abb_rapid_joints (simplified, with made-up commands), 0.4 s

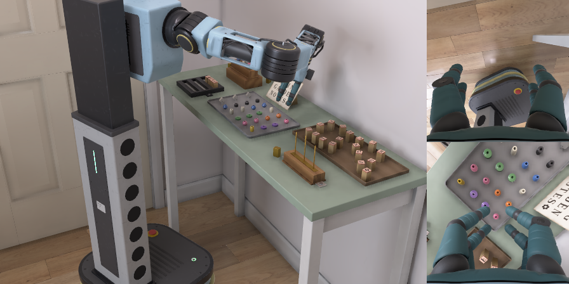R joints 25 83 -31 111 100 -86 -1, 375 -343 918, -12 29 -95, 91 41 1, 24, tips 19 -20 131, 19 20 131, -19 20 131, -19 -20 131. L joints 15 48 -102 62 -155 14 45, 145 377 465, 0 0 -100, 87 -49 0, 112, tips 19 66 131, 19 -66 131, -19 -66 131, -19 66 131. Torso joints 695. Base. Camera -977 -1303 1626, 64 61 -47, 69 -73 -1
T_ROB_R: MoveAbsJ [24.6,82.8,-30.9,110.7,99.9,-86.3,-1.3], v10, fine, tool0;
T_ROB_R: g_MoveTo 24.1;
T_ROB_R: Set_thumb [18.6,-20.0,131.2];
T_ROB_R: Set_index [18.6,20.2,131.0];
T_ROB_R: Set_middle [-18.6,20.3,131.2];
T_ROB_R: Set_ring [-18.6,-20.0,131.3];
T_ROB_L: MoveAbsJ [15.4,48.0,-102.4,62.4,-155.0,14.2,44.6], v10, fine, tool0;
T_ROB_L: g_MoveTo 111.7;
T_ROB_L: Set_thumb [18.5,66.1,131.0];
T_ROB_L: Set_index [18.6,-66.1,131.0];
T_ROB_L: Set_middle [-18.6,-66.1,131.0];
T_ROB_L: Set_ring [-18.6,66.1,131.0];
Set_torso [695.5];
Set_base [0.0,0.0,0.0];

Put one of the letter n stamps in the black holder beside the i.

T_ROB_R: MoveAbsJ [19.7,96.0,-33.8,94.6,106.5,-84.8,-39.7], v400, fine, tool0;
T_ROB_R: g_MoveTo 23.7;
T_ROB_R: Set_thumb [18.6,-19.6,131.1];
T_ROB_R: Set_index [18.6,20.4,130.9];
T_ROB_R: Set_middle [-18.6,19.4,130.5];
T_ROB_R: Set_ring [-18.6,-19.9,131.4];
T_ROB_L: MoveAbsJ [15.4,48.0,-102.5,62.5,-154.9,14.3,44.6], v10, fine, tool0;
Set_base [0.0,-0.1,0.0];
